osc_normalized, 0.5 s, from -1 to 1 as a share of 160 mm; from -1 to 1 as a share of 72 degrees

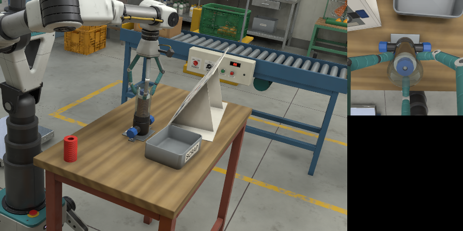R 484 106 165, 0 0 -100, -46 -89 0, 50, tips 0 -31 198, 27 16 199, -27 18 199. Camera 1107 -1084 704, -35 84 -41, 89 43 12

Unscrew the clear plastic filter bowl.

[0.001, -0.003, 0.000, 0.000, -0.001, 0.811, 0.59, 0.000, 0.000, 0.000, 0.000, 0.000, 0.000, -0.008, -0.010, 0.000]
